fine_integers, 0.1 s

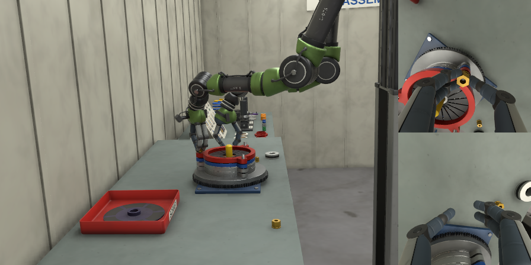R 488 -242 80, -8 -3 -100, -95 -29 8, 34, tips 0 -26 146, 12 25 146, -12 25 146. L 578 -3 128, -4 6 -100, 54 -84 -7, 10, tips 0 14 144, 12 -13 146, -12 -14 146. Base. Camera 335 1608 519, 14 -97 -20, -99 -13 -6
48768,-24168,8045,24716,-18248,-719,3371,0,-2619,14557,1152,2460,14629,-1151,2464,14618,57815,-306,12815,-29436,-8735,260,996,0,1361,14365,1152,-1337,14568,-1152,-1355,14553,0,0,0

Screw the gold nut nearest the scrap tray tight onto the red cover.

48717,-24146,8071,24713,-18246,-710,3365,0,-2587,14505,1151,2421,14633,-1152,2440,14622,57652,-204,12833,-30662,-951,-10,0,0,-1681,12517,1152,1231,13302,-1151,1122,13283,1,2,2
